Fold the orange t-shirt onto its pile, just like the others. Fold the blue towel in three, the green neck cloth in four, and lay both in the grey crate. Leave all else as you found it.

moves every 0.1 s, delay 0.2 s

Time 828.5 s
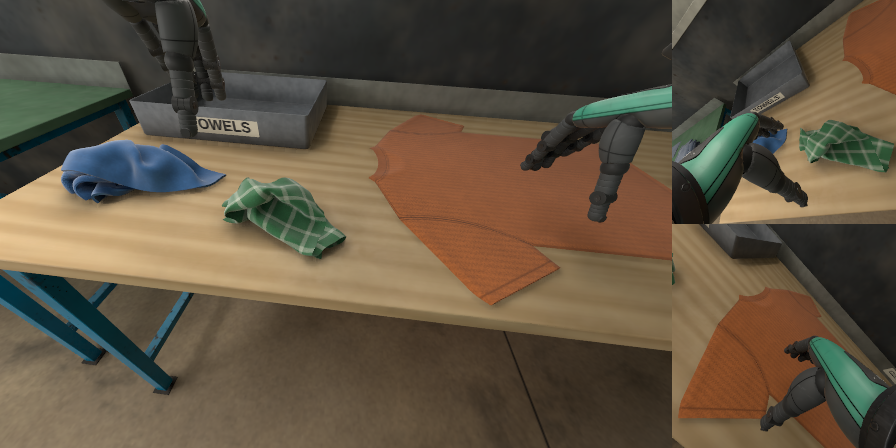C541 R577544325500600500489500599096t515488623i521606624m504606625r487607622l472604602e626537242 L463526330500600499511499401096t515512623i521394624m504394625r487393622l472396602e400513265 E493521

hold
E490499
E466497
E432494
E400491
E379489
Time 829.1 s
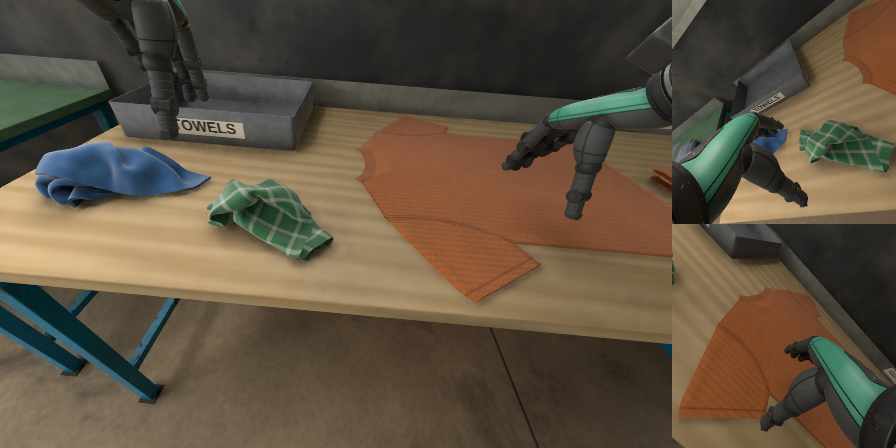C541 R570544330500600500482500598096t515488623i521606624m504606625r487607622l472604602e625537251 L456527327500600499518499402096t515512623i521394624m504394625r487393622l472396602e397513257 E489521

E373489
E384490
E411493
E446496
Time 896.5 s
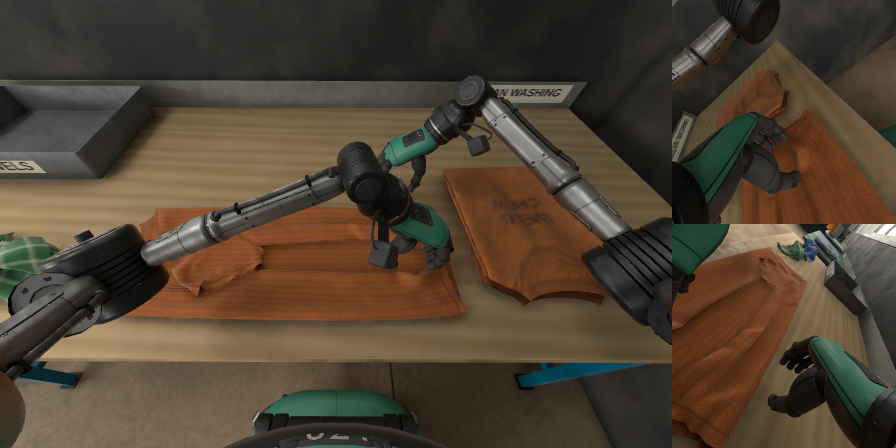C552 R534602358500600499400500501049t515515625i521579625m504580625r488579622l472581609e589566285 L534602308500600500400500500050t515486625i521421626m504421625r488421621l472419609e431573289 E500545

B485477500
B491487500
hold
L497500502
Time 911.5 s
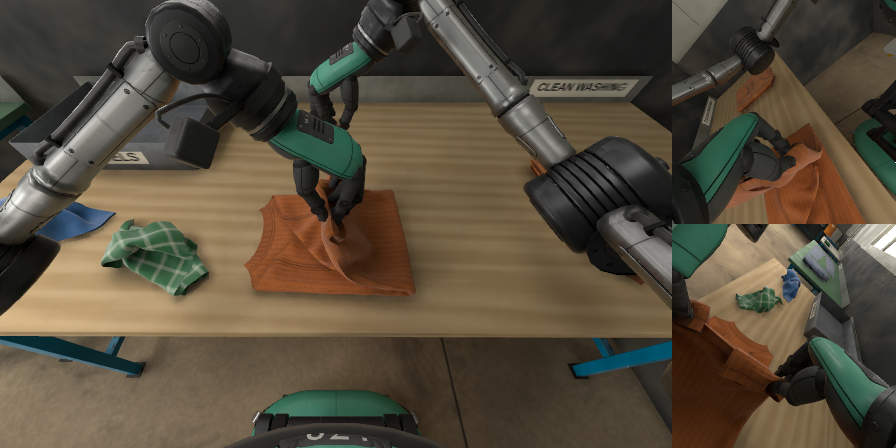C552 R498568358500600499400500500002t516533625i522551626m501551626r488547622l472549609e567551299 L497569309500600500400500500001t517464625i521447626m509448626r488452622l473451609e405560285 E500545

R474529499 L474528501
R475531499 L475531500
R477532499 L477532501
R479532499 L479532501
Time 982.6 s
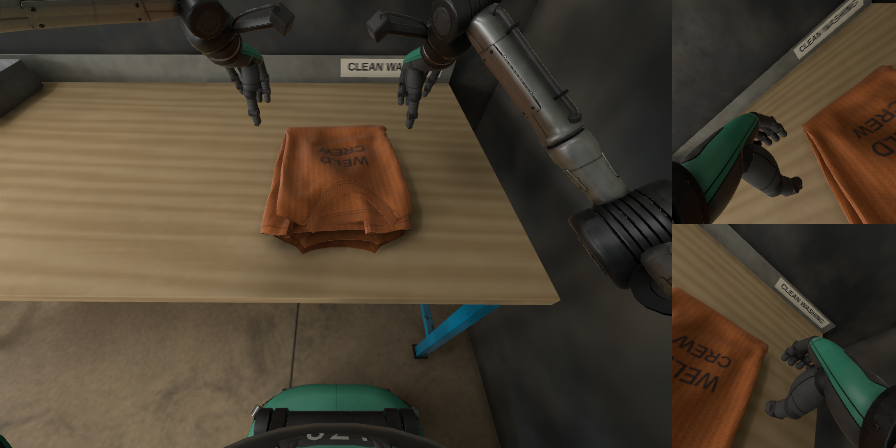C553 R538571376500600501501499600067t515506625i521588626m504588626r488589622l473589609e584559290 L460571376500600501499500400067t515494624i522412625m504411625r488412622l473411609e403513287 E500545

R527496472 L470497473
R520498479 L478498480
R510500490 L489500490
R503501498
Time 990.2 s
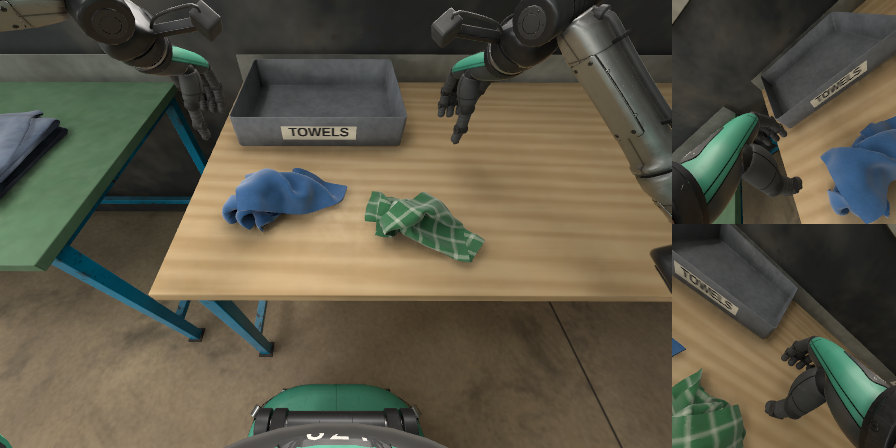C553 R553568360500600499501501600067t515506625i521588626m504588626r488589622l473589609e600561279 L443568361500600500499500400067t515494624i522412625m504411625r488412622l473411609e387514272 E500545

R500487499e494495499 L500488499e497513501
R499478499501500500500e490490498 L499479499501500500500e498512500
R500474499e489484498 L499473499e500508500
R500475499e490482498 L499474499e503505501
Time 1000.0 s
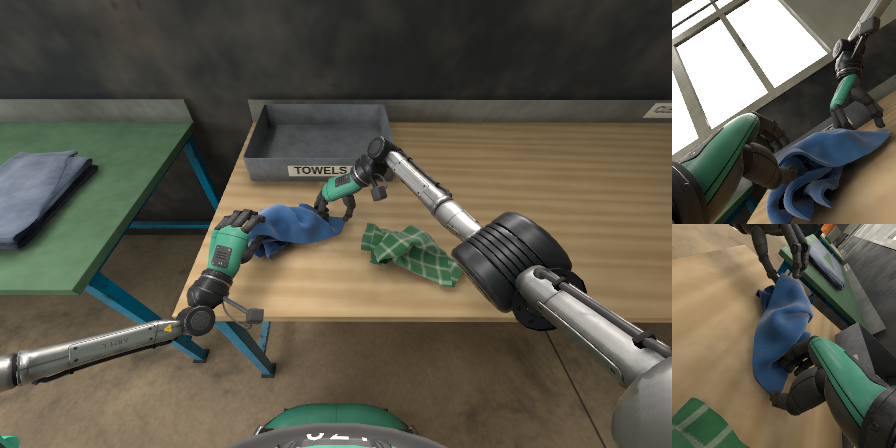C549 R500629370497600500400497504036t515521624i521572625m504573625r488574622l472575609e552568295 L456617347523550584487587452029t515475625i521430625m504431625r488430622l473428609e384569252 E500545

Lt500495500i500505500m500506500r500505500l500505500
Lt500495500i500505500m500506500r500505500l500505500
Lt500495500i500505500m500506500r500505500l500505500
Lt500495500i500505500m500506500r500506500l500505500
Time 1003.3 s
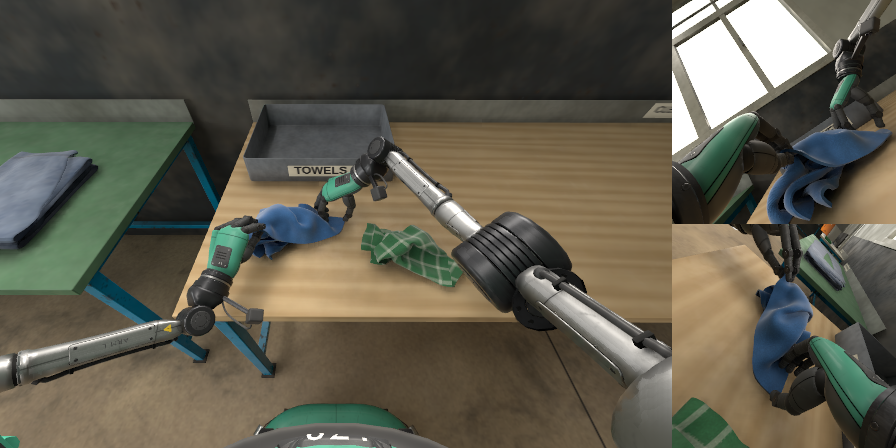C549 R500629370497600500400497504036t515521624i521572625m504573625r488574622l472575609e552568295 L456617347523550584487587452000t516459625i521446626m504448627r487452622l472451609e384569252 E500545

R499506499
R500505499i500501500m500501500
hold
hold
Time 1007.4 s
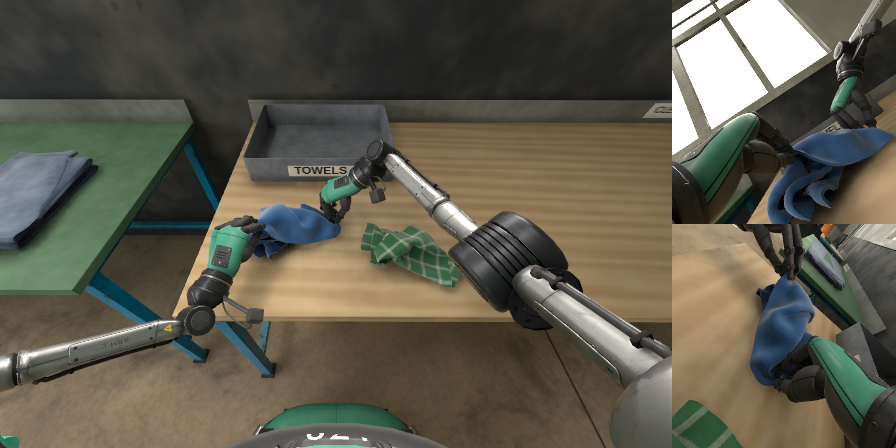C549 R499631371496600501400496504000t516539625i523553626m502548625r487547622l472549609e551568296 L456616347523550584487587452000t516459625i521446626m504448627r487453622l472451609e384569252 E500545

Ri496476489m503490495
Rt505540478
R501504499
Ri496476489
R501504499
Rt505541478
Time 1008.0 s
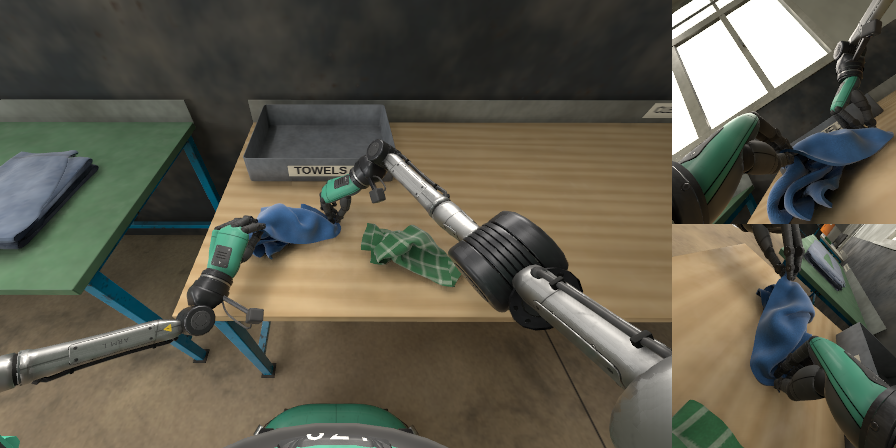C549 R499630371496600501400496504000t516540625i522553626m502548625r487547622l472549609e551568296 L456616347523550584487587452000t516459625i521446626m504448627r487453622l472451609e384569253 E500545

Rm503490495
Rt505542478i496476489
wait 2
R502496498500504501500 L500495501498500500500
R503488496500508502500 L500490501497499501500
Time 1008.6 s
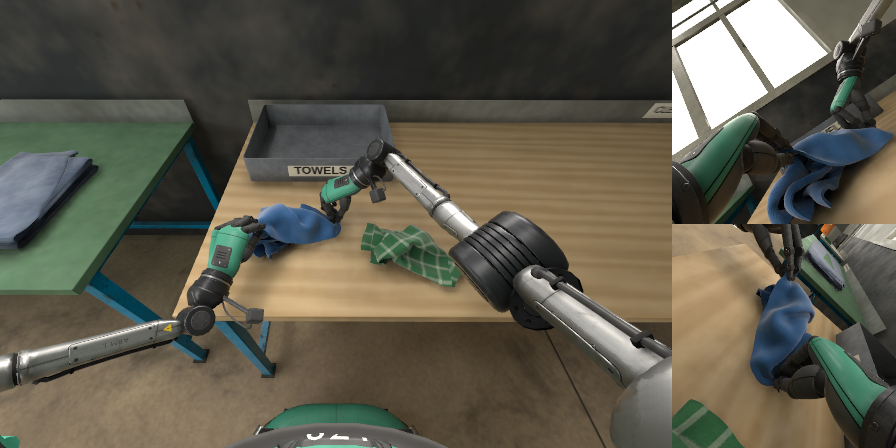C549 R500630371496600501400496504000t515540626i522552626m502547625r487547622l472549609e551568296 L456616347523550584487587452000t516459625i521446626m504448627r487452622l472451609e384569253 E500545

R504481495501510503500 L500486501496499501500
R504475494501511504500t507532481i497478489 L500484501496499501500e493486501
R505472493501512505500m502493496 L499482501495499501500
R505472493501513506500 L498481502494499501500
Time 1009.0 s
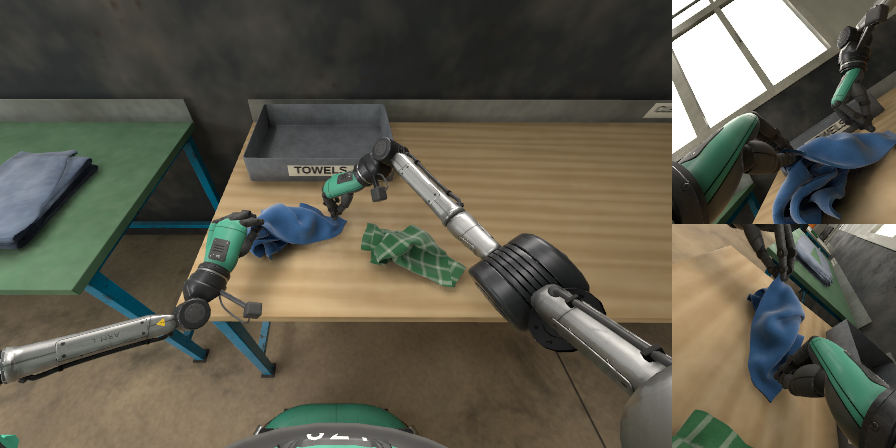C549 R501624369493600502401493516000t513550623i522550626m503544624r487547622l472549609e559574291 L456612347521554581487584448000t516459625i521446626m504448627r487453622l472451609e382567252 E500545

R506471492502514506500t506531482 L499480501494499502500
R506470490503515505500t501493502i499500500m500506502r500504500l500504500 L500478502495499502500
R506470490504516505500 L500477501494498501500
R505470489504516506500i499498499m500506501 L499476501494498501500
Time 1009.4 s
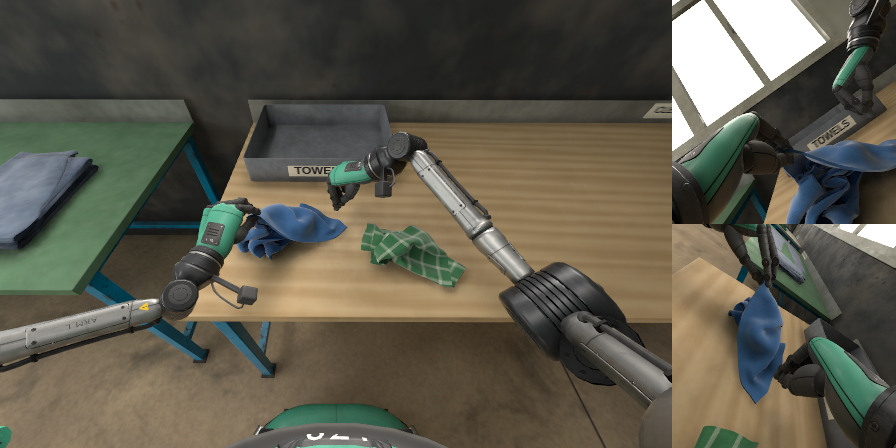C549 R503611365486599507407485535000t514550623i522551626m504544624r487547622l472549609e570581285 L455604347518561577486579441000t516459625i521446626m504448627r487453622l472451609e379561252 E500545

R506469488504516506500t500496501 L499477501494498501500
R506470488504515506500t500501499i499494498m499504502 L499476502494498501500
R506471488505515505500i500494498 L499477502494498501500
R506472487505516505500t500497500i500496499m499504502 L498477502494498502500
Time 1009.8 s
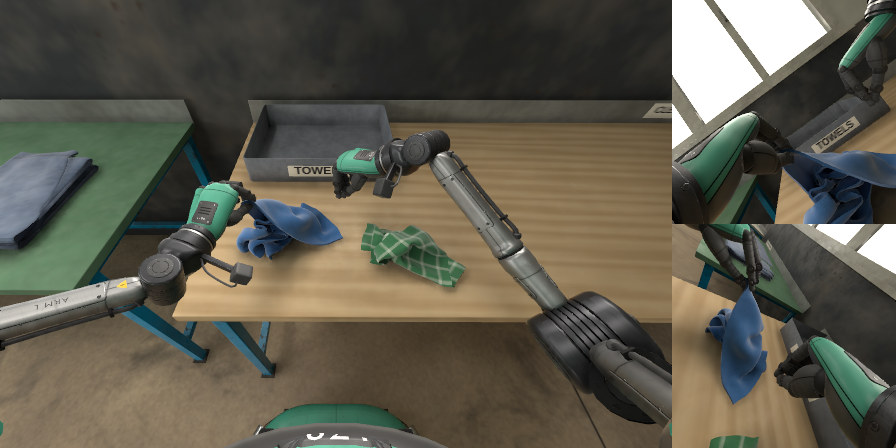C549 R506596360480596519422473556000t515548623i522554627m504546623r487551622l472553609e579586275 L455593348515569571487572432000t516459625i521446626m504448627r487453622l472451609e377554251 E500545

R505473487504516505500t500496500 L499477501494498501500
R505475487504515505500m499505502 L499478501494498501500
R505476488504514505500t500498500 L499479501494499501500
R505478488504513504500 L499481501494499501500
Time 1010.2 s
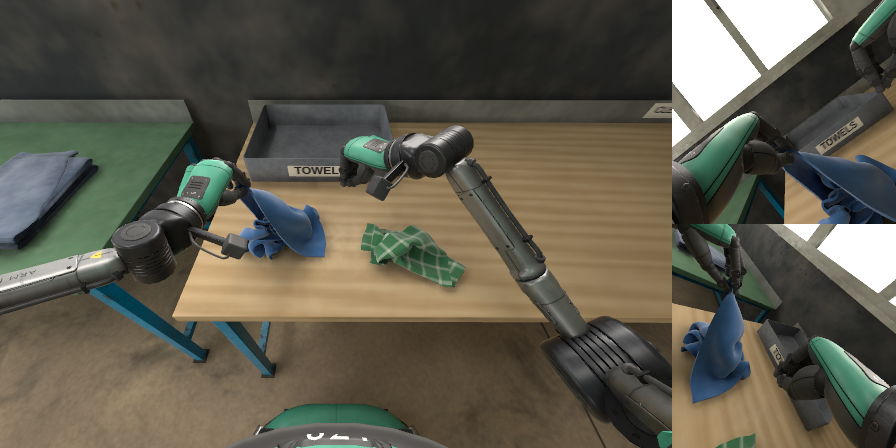C549 R508586356479594529437465569000t515547622i523553627m504546623r487551622l472553609e582589270 L454585349512575566487567427000t516459625i521446626m504448627r487453622l472451609e376550252 E500545

R504481489504512504500 L499482501495499501500
R504483490503511504500m499504502 L499483501496498501500
R503485491503510503500 L499485501496498501500
R502488492502508502500t500499500i500498499m499504502 L500488501497499501500
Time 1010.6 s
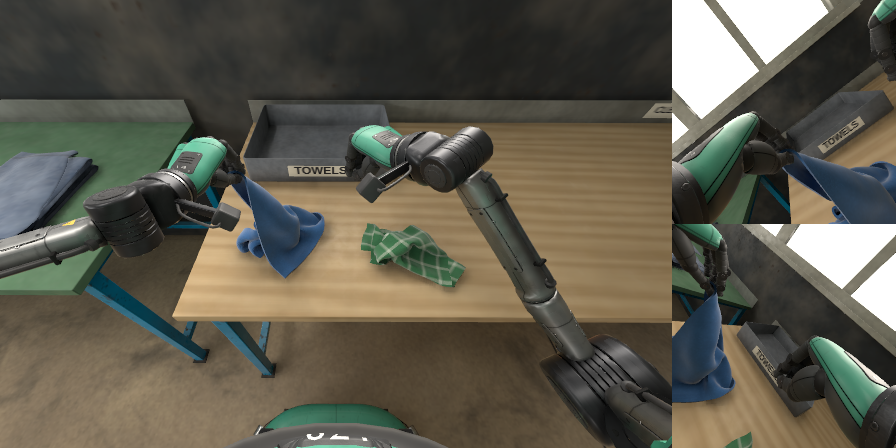C549 R510576350479590539456456578000t515546622i523553626m503547624r487551622l472553609e580593265 L454576349509580559488560421000t516459625i521446626m504448627r487453622l472451609e375546253 E500545

R501493495501504501500m499504502 L500493500
Rt500499500
Ri500499500
hold
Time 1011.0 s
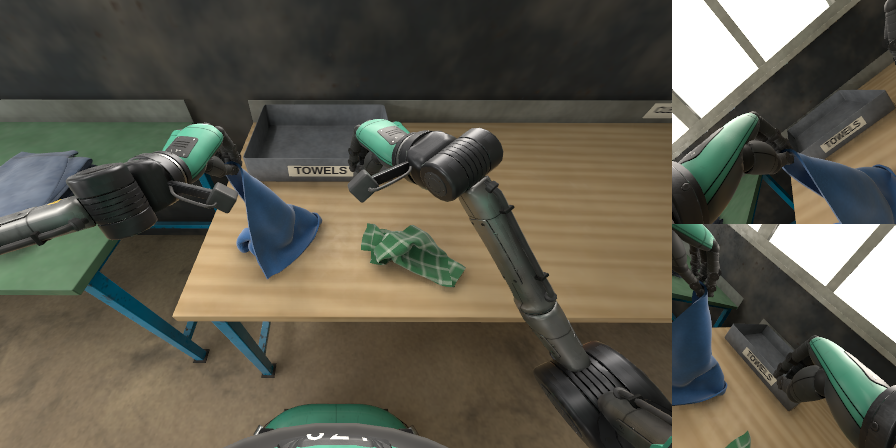C549 R511573348481588543463453580000t514545622i523552626m502550625r487551622l472553609e579594264 L453573349508582557488557419000t516459625i521446626m504448627r487453622l472451609e375545254 E500545

hold
Rm500499500
hold
R500497500t501501500i499499500 L500497500
R500491499i499498500e500491499 L500490499e501495498
R500483499e500483497 L500483499e502491497
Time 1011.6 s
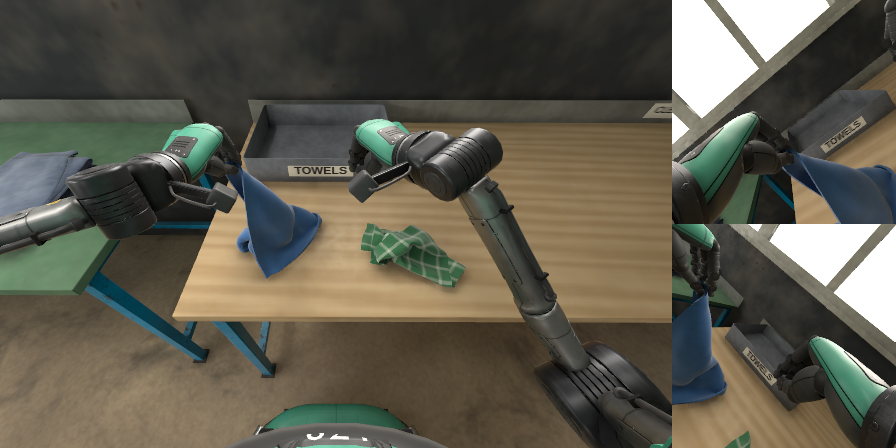C549 R511573348481588542463453580000t514544622i523552626m502551626r487551622l472553609e579594264 L453573349508582557488557419000t516459625i521446626m504448627r487453622l472451609e375545254 E500545

R500477499501500500500m501499499e499477497 L500478499e502487497
R500475499e499477499 L500475499e502487497
R500476500e499477500 L500475500e502487497
R500479500e499478498 L500479500e502487498
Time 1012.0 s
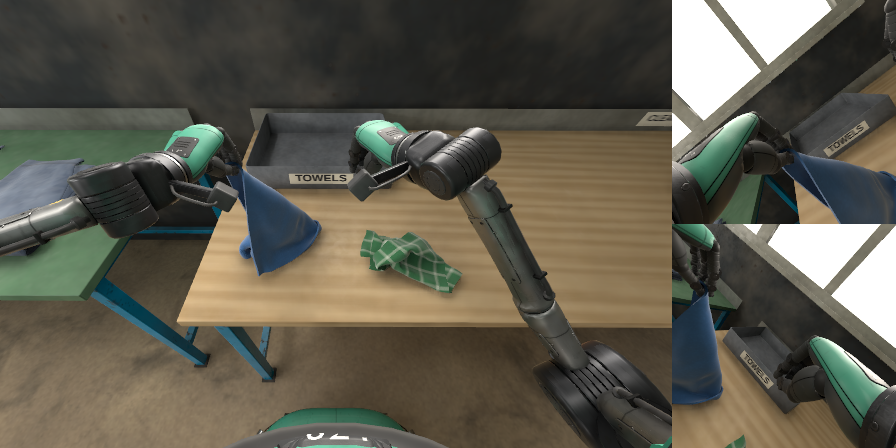C548 R511572350481588543463453580000t514544622i522552626m502550626r487551622l472553609e579594266 L453572351508582557488557419000t516459625i521446626m504448627r487453622l472451609e376548254 E500545

R500481500e499479497 L500481500e502486497
R500480500e500478498 L500480500e502485498
R500480500e500478498 L500480500e502486498
R500481500e499479498 L500480500e502486498
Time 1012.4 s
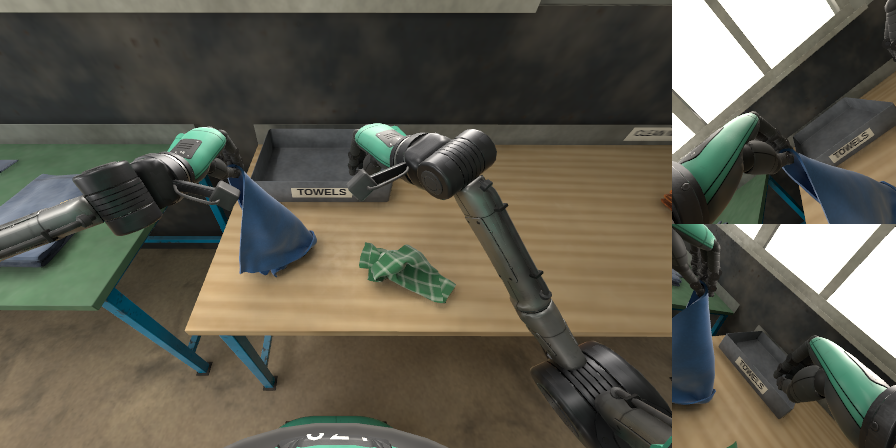C546 R511571353481588543463453580000t514544622i522552626m503550625r487551622l472553609e578592268 L453572354508582557488557419000t516459625i521446626m504448627r487453622l472451609e377551256 E500545

R500483500m500498499e500480497 L500482500e502486498
R500483500e500480497 L500483500e502487498
R501482500e500479498 L500482500e503488498
R501481500e499479498 L500481500i498524489e503488498
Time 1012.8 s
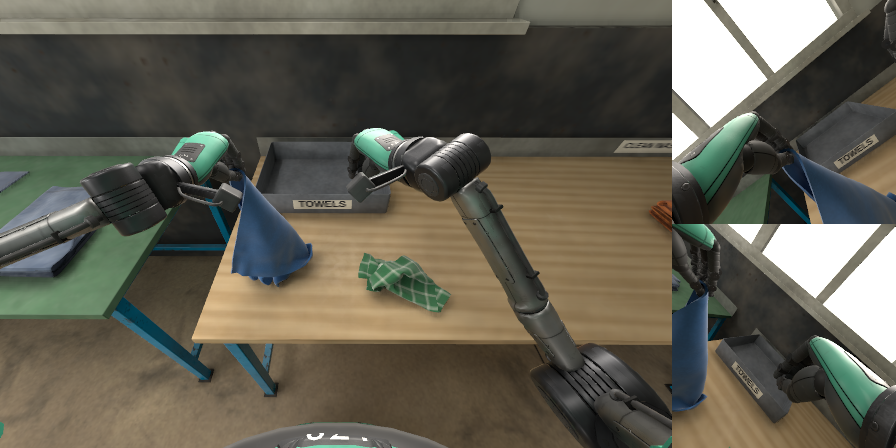C545 R511572355481588543463453580000t514544622i522552626m503550625r487551622l472553609e578593269 L453573355508582557488557419000t516459625i521446626m504448627r487453622l472451609e378554257 E500545

R500481500e499479498 L500481500e503489498
R500482500e499479498 L500482500e504490498
R500486500e500481496 L500486500e504492497
R500492500e500487496 L500492500e505499497
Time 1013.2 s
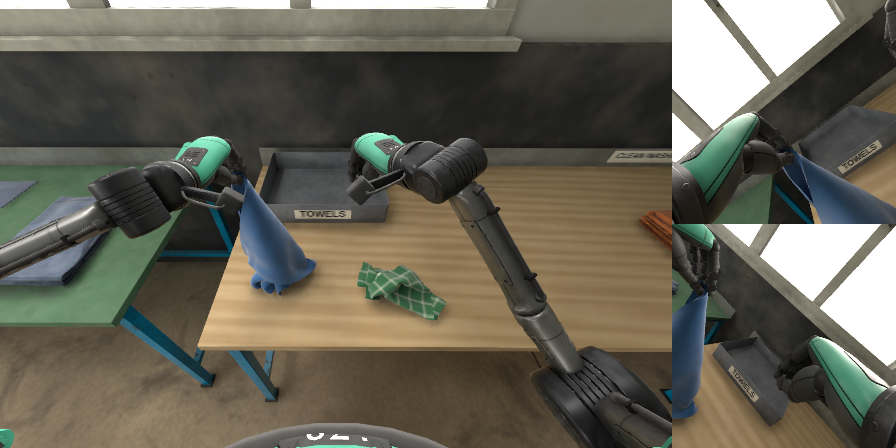C545 R511573356481588543463453580000t514544622i522552626m503550625r487551622l472553609e578594270 L453574357508582557488557419000t516459625i521446627m504448627r487453622l472451609e379558257 E500545

Rt501502500 Le504504498
hold
hold
hold
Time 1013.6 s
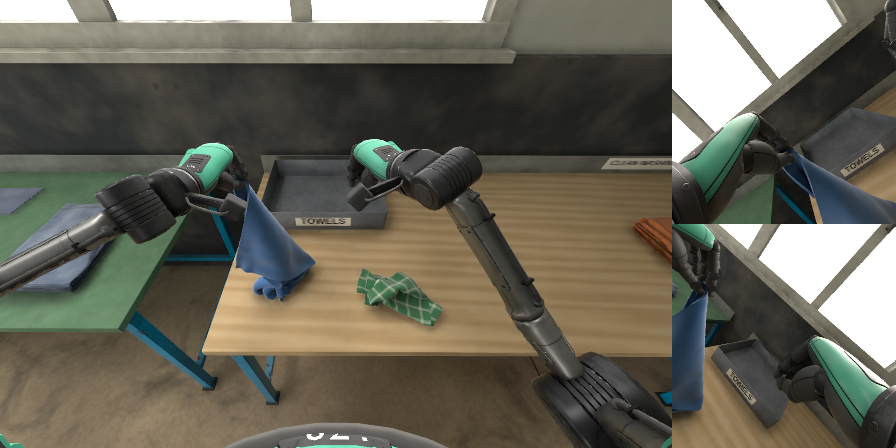C544 R511576356481588543463453580000t514544623i522552626m503550625r487551622l472553609e578595268 L453576357508582557488557419000t516459625i521446627m504448627r487453622l472451609e381563256 E500545

hold
R503500498498500502500t501500500i500499500m501500500r500501500l500501500 L502490499500498500500
R507503497496500505500t501488501i501510502m500509501r499510501l498510502 L504482497501496500500
R510505496494500508500t500471502i501527503m499526503r500521501l499525502 L505476496502495500500
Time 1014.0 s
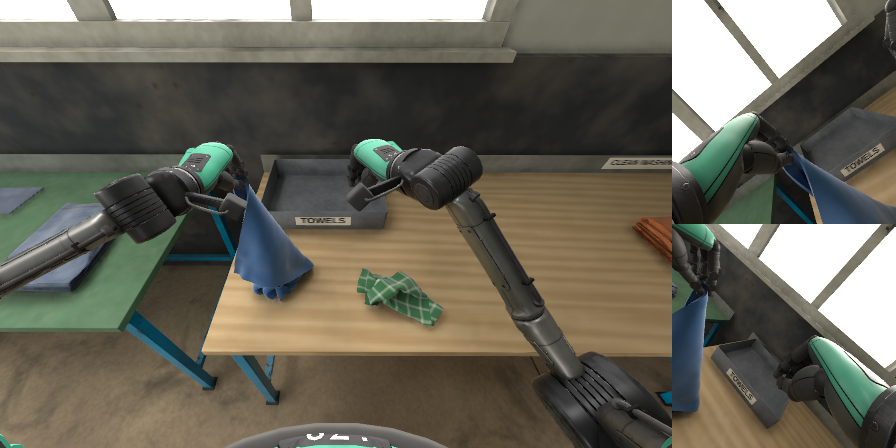C545 R511575356481588543463453580000t514545623i522552626m503550625r487551622l472553609e578595269 L453576357508582557488557419000t516459625i521446627m504448627r487453622l472451609e381563256 E500545

R511506495493500509500t500465500i500528500m500532500r500531500l500525501 L507473496503494500500
R512507495493500509500t500475499i499524498m501522498r501523499l503518499 L507469497503493500500
R513508495493500510500i498514497m502511498l501512498 L507467497503492500500
R514508494492501511500t500496500i499506498r500504499l501508498 L507466496503492500500
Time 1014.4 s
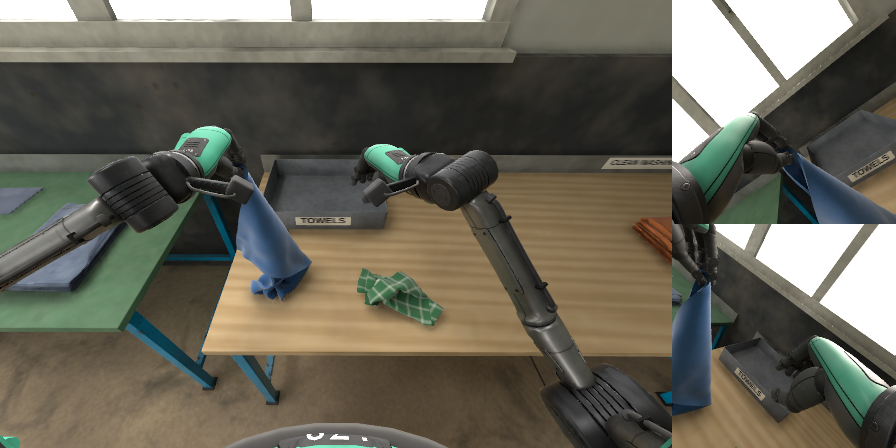C545 R514577355472589536468456584039t514519625i523574629m502574628r487573623l471576612e580596265 L455567356504580560494560420000t516459625i521446627m504448627r487453622l472451609e383565261 E500545

R514508494492500512500 L508465495503492500500
R514508494492500511500t501501501i499499499m500501500 L509464495504492500500
R514509494491500511500 L509464496504492501500
R514509494492500511500 L508465496503492501500e522491531
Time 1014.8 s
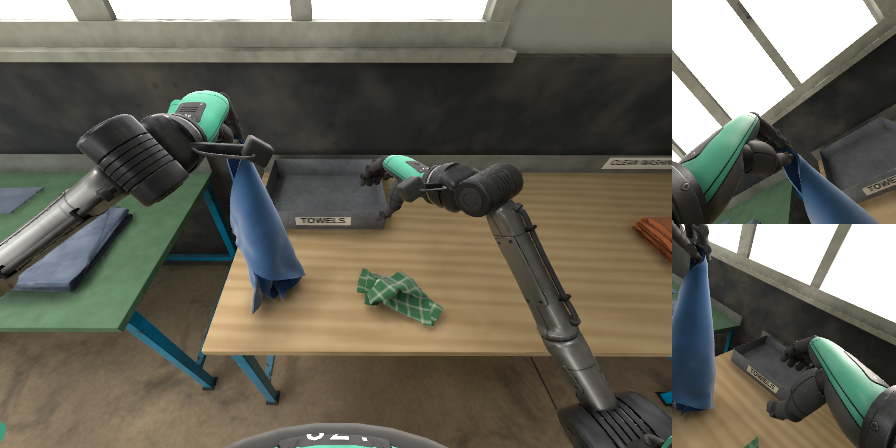C545 R519581352457586526475461588063t514507624i522586626m504585626r487585622l472588609e583597258 L458552355497577563503563423000t516459625i521446627m504448627r487453622l472451609e391568271 E500545

R513509495492500511500 L507467496503492500500e521487529
R512508495493500510500 L507469497503493500500
R511507495493500509500 L506472497503493500500
R509506496494500507500 L505475497503494500500
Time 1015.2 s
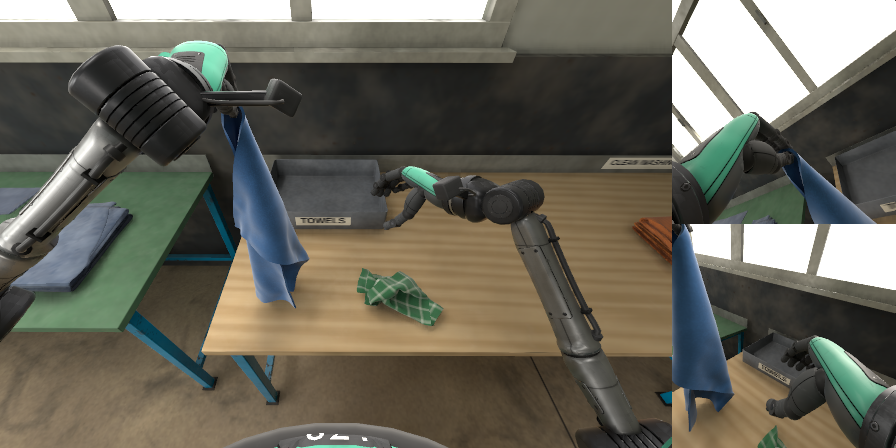C545 R525585349442580515481469593062t515508624i521585625m504585626r487586622l472588609e585599251 L461535353488573567513568428000t516459625i521446627m504448627r487453622l472451609e402563287 E500545

R507505497496500506500 L504480498502496500500
R504503498498500504500 L502488499501498500500
R501500499499500501500
hold
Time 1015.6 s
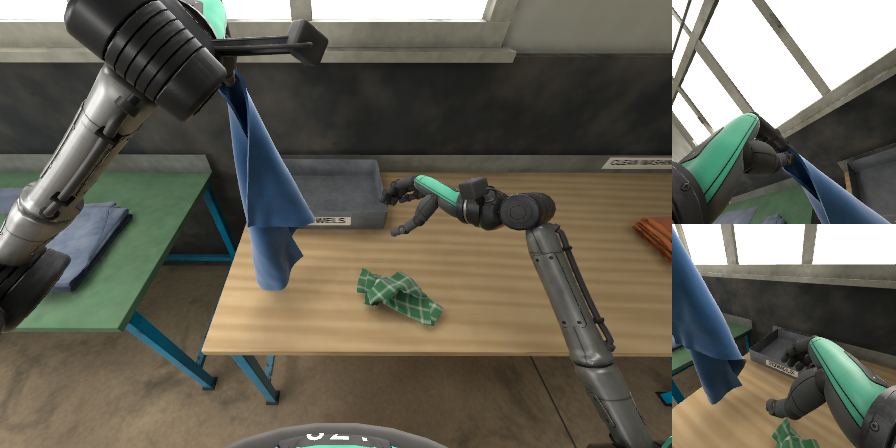C545 R529587347434575509484474595061t515509624i521585625m504585626r487586622l472588609e586599248 L463526352483571568518570431000t515458625i521446627m504448627r487453622l472451609e407560293 E500545

hold
hold
hold
hold
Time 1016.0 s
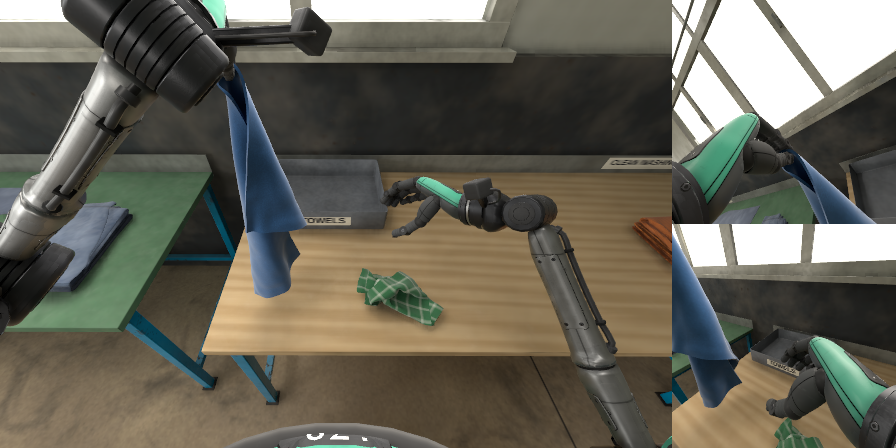C545 R529587347433574509484474595062t515509624i521585625m504585626r487586622l472588609e586599248 L463525352483571568518570431000t515458625i521446627m504448627r487453622l472451609e408559293 E500545

hold
hold
hold
hold
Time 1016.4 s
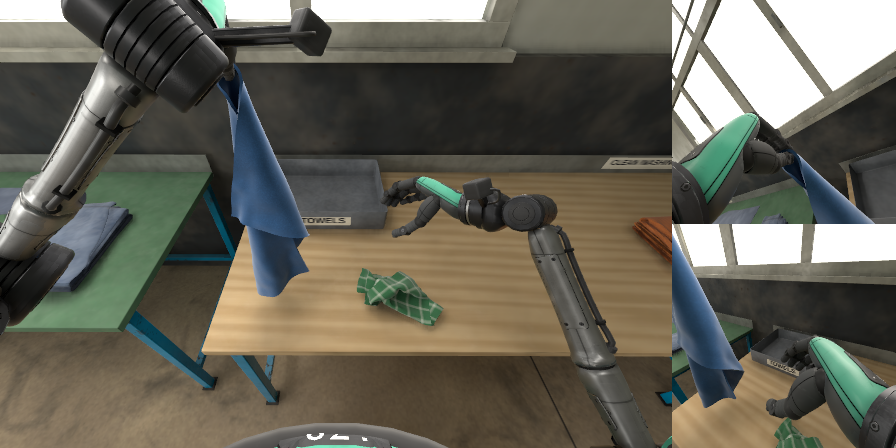C545 R529587347433574509484474595062t515509624i521585625m504585626r487586622l472588609e586599248 L463525352483571568518570431000t515458625i521446627m504448627r487453622l472451609e408559293 E500545

hold
hold
hold
hold
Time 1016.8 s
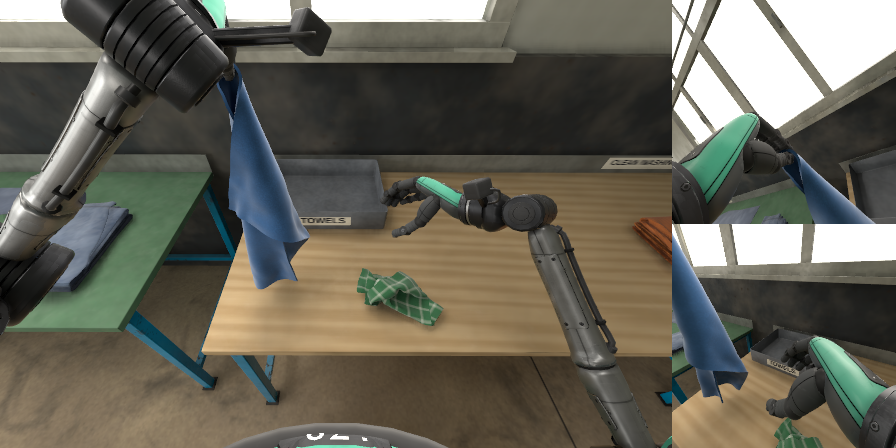C545 R529587347433574509484474595062t515509624i521585625m504585626r487586622l472588609e586599248 L463525352483571568518570431000t515458625i521446627m504448627r487453622l472451609e408559293 E500545

hold
hold
hold
hold
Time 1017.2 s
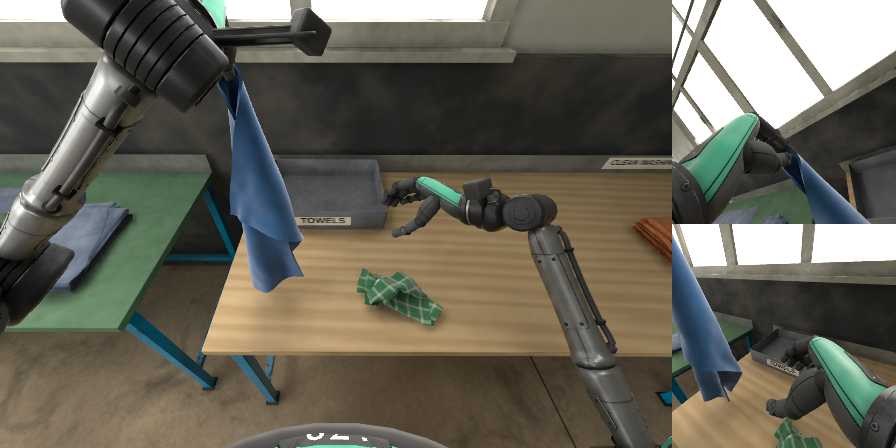C545 R529587347433574509484474595062t515509624i521585625m504585626r487586622l472588609e586599248 L463525352483571568518570431000t515458625i521446627m504448627r487453622l472451609e408559293 E500545

hold
hold
hold
hold
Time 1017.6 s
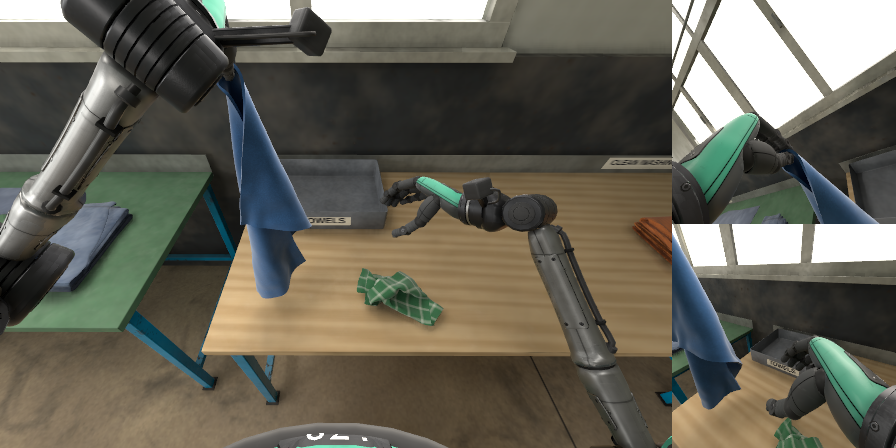C545 R529587347433574509484474595062t515509624i521585625m504585626r487586622l472588609e586599248 L463525352483571568518570431000t515458625i521446627m504448627r487453622l472451609e408559293 E500545

hold
hold
hold
hold
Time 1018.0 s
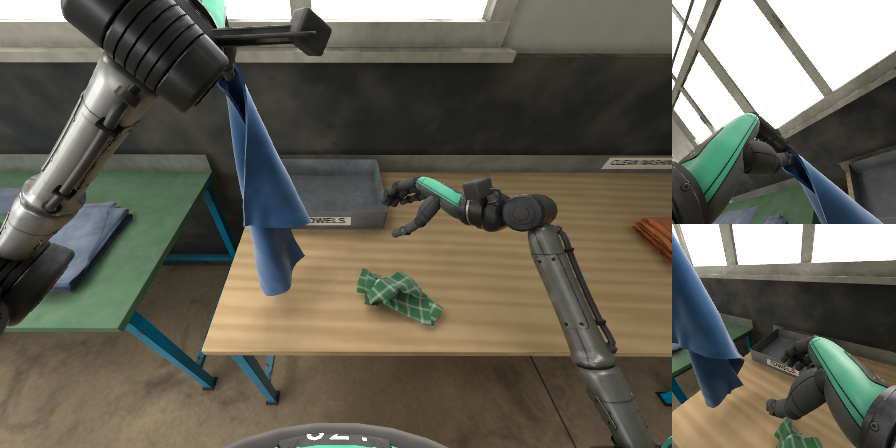C545 R529587347433574509484474595062t515509624i521585625m504585626r487586622l472588609e586599248 L463525352483571568518570431000t515458625i521446627m504448627r487453622l472451609e408559293 E500545

hold
hold
hold
hold
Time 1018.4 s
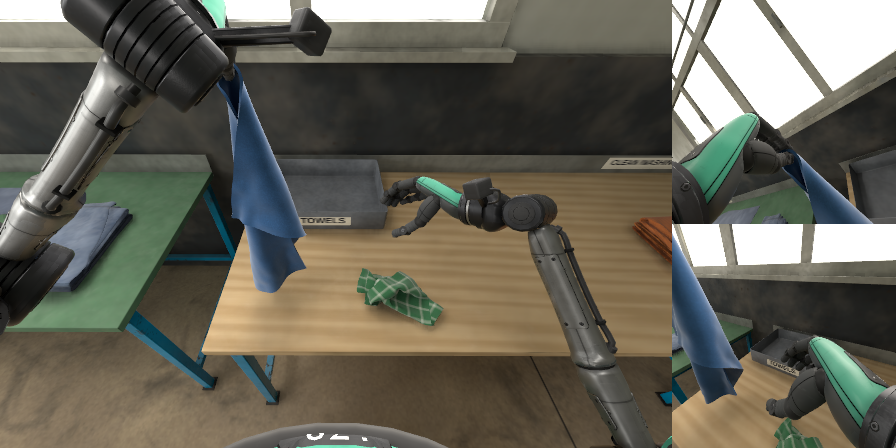C545 R529587347433574509484474595062t515509624i521585625m504585626r487586622l472588609e586599248 L463525352483571568518570431000t515458625i521446627m504448627r487453622l472451609e408559293 E500545

hold
hold
hold
hold
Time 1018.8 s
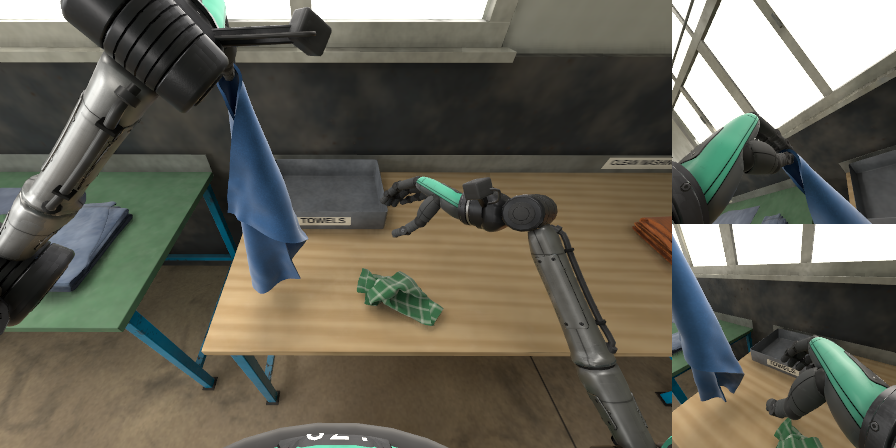C545 R529587347433574509484474595062t515509624i521585625m504585626r487586622l472588609e586599248 L463525352483571568518570431000t515458625i521446627m504448627r487453622l472451609e408559293 E500545

hold
hold
hold
hold
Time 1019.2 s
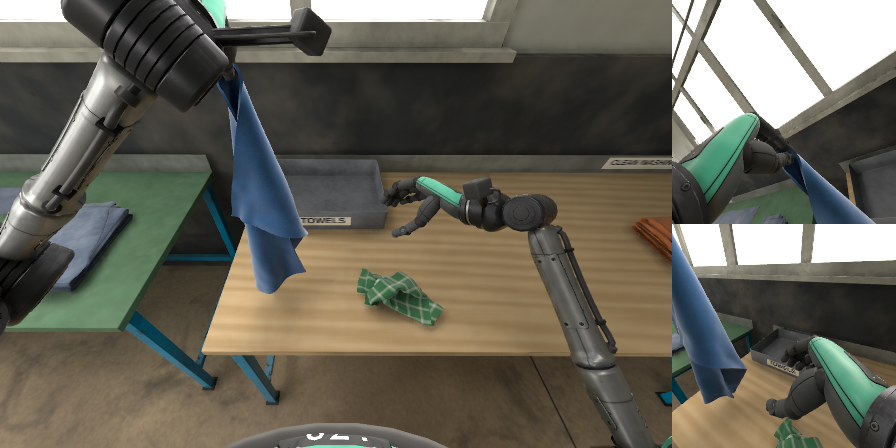C545 R529587347433574509484474595062t515509624i521585625m504585626r487586622l472588609e586599248 L463525352483571568518570431000t515458625i521446627m504448627r487453622l472451609e408559293 E500545

hold
hold
hold
hold
